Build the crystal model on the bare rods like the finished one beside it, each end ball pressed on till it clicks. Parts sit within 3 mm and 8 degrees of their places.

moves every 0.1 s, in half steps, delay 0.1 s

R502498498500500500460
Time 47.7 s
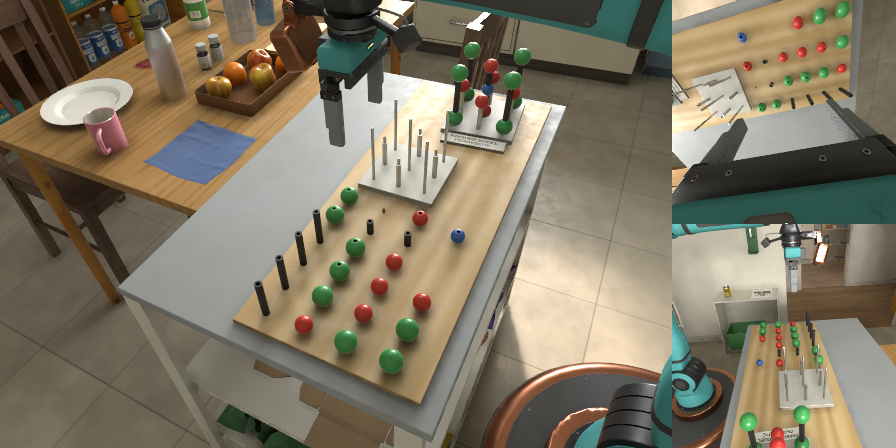C544 R501603407500600500453500412110

R500502506500496500460
R499510518500492500460
R494524538500482500466
R491538558500474500500
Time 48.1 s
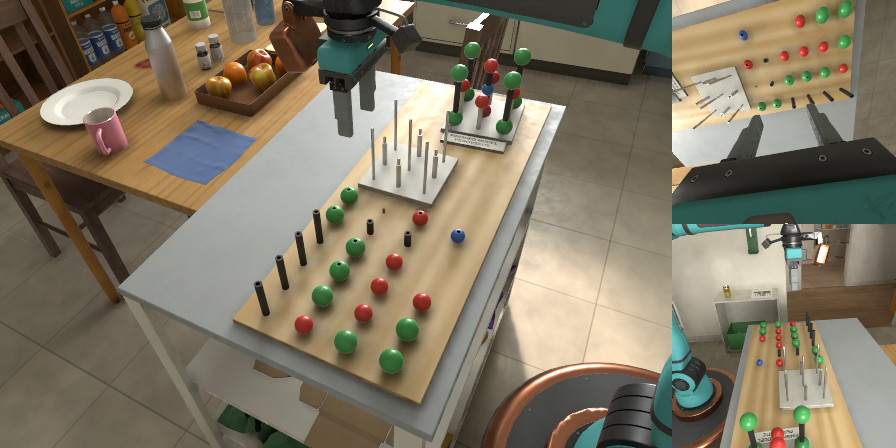C544 R501604410500600500456500410046

R488552577500466500500
R484560589500460500500
R484566591500456500500
R486570585500454500500
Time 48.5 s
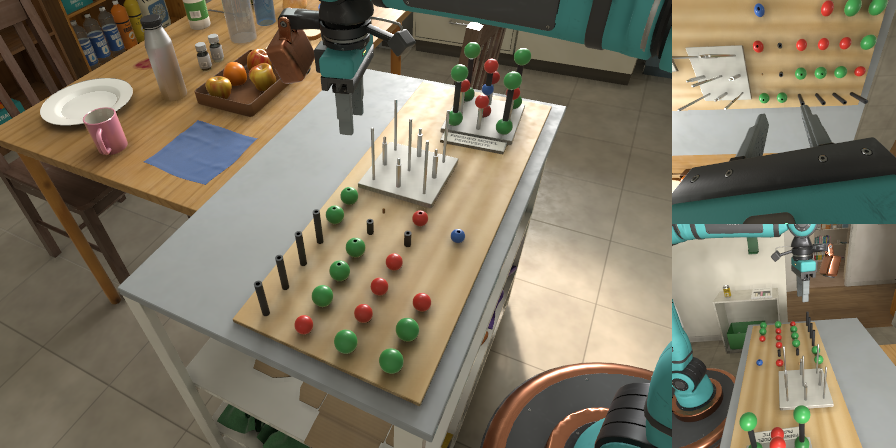C544 R498614424500600499477500403046

R489578575502456500500
R491586562502460502500
R490598552502470502500
R492612542
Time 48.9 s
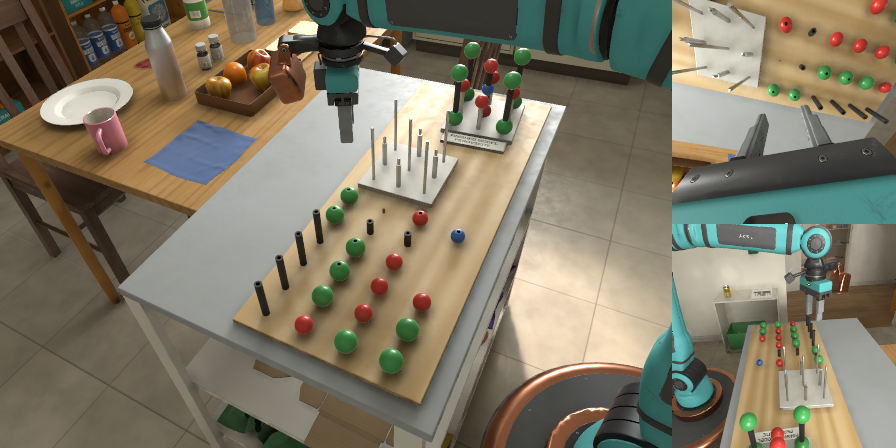C544 R496628435500600500500500400046

R494618534
R497618524
R499606514500500500500
R500590506
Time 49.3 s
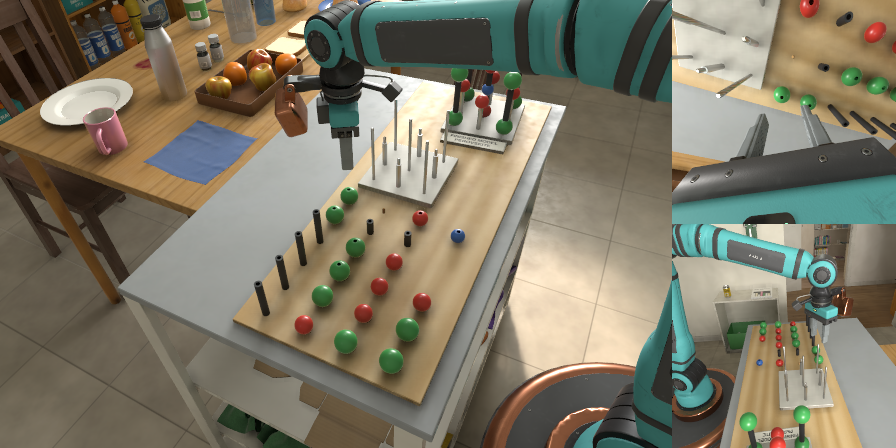C544 R495648440500600500503500400046

R500566500
R502546498
R502526498
R502512498
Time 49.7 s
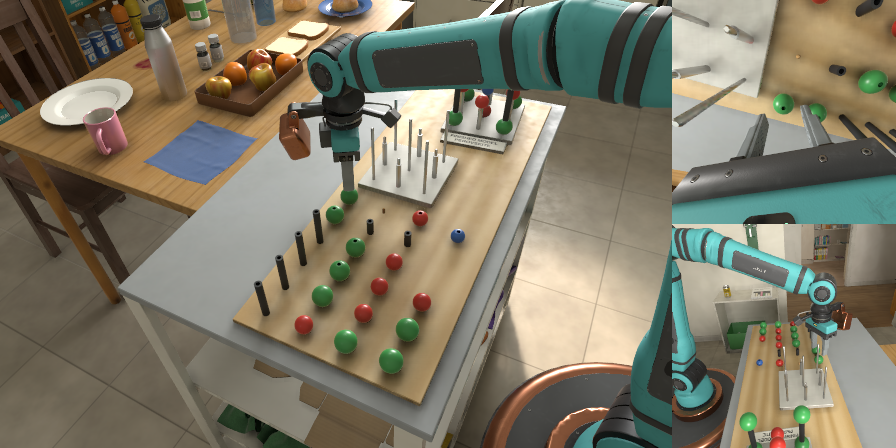C544 R495658441500600500503500400046

hold
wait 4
R502494498
hold
hold
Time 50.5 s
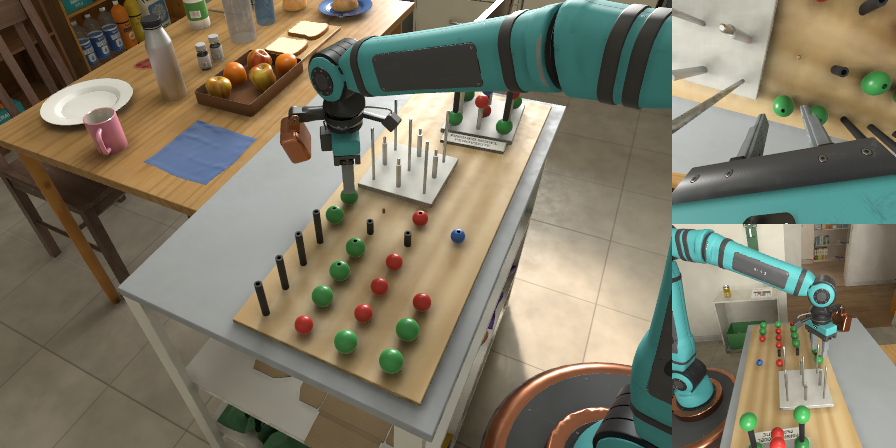C544 R495658441500600500503500400046

hold
R500500498
R500512498
R498526498
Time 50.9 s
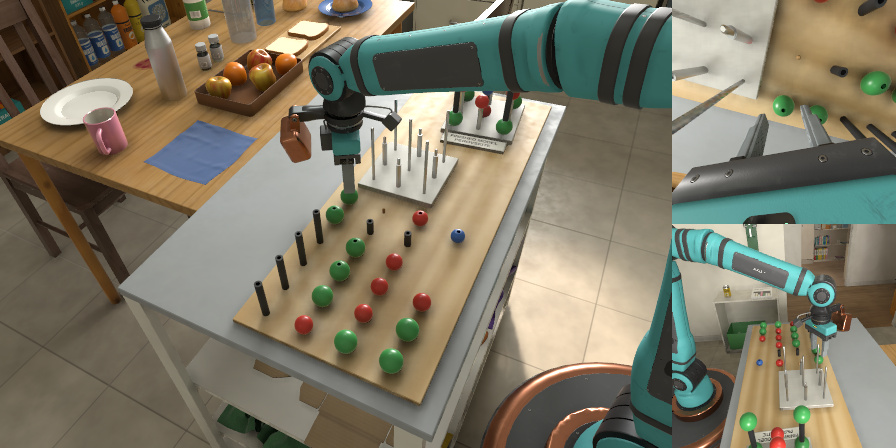C544 R495659441500600500503500400046

R498542498
R500550498
R502544498
R502532498
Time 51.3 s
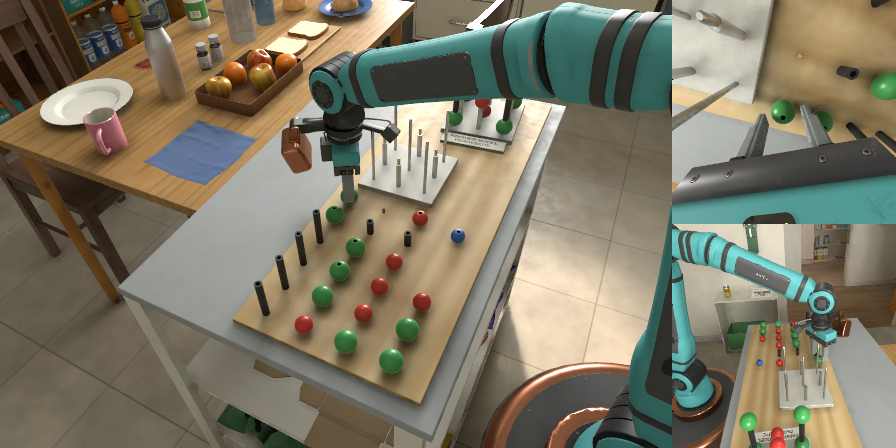C544 R495666441500600500503500400046

R502516498
hold
hold
hold
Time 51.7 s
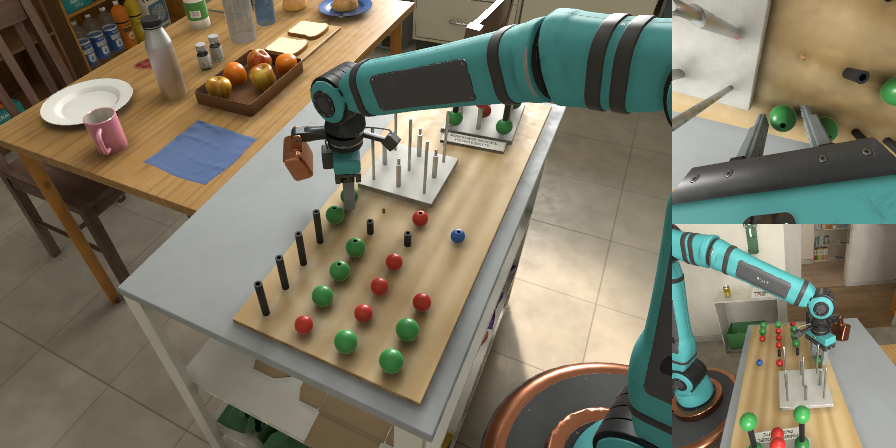C544 R495669440500600500503500400046

R500498500500500500478
hold
hold
hold
R502488498
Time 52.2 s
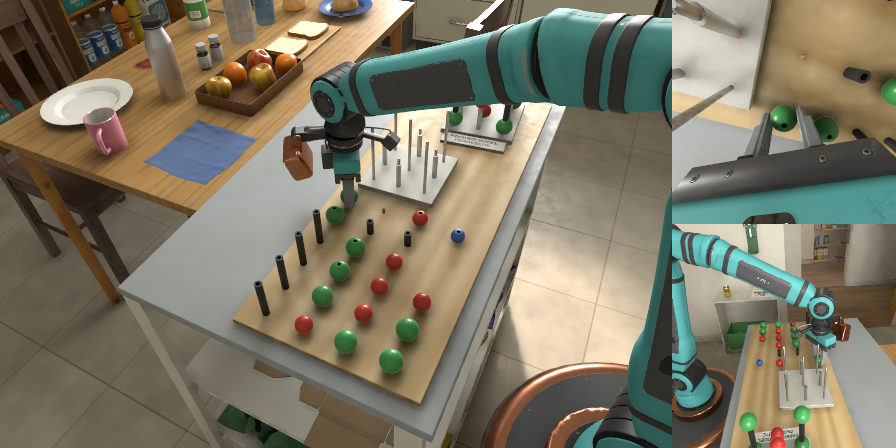C544 R495669441500600500503500400034

R502472498
R502444498
R504416500
R510390504
